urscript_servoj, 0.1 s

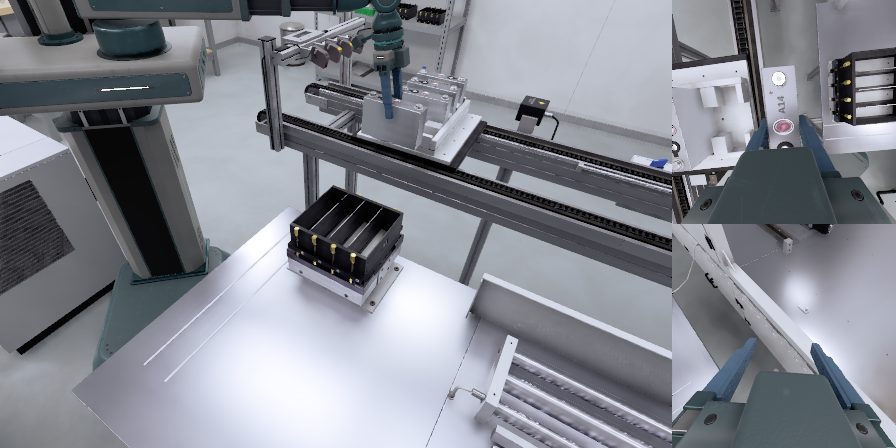R joints 0 22 22 0 -46 -1, 660 -167 361, 70 0 -72, 1 -100 0, 80. L joints 80 61 69 8 -80 -36, 183 730 299, 16 15 -97, 70 -71 0, 40. Torso joints 758. Camera 983 409 690, -73 17 -67, 21 98 2
servoj([-0.0010, 0.022, 0.022, 0.0061, -0.7988, -0.0092]) # right
rq_move(0) # right
servoj([1.3924, 0.061, 0.069, 0.1350, -1.3888, -0.6300]) # left
rq_move(128) # left
set_torso([0.758])

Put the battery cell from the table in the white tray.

servoj([1.4675, 0.076, 0.085, 0.1405, -1.3895, -0.6699]) # left
rq_move(160) # left
